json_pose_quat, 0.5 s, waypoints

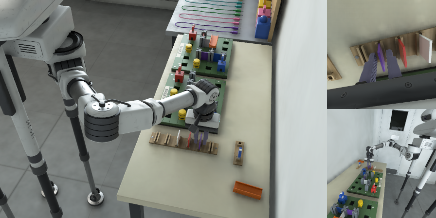R 705 -15 857, 0 -1 -100, -100 2 0, 20. Base. Camera 760 -872 1807, -16 71 -69, 98 22 0
{"arm": {"position": [0.705, -0.015, 0.857], "rotation": [0.004, 0.700, -0.714, 0.004], "gripper": 0.020}, "base": [0.000, 0.000, 0.000]}

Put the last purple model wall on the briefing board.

{"arm": {"gripper": 0.000}}
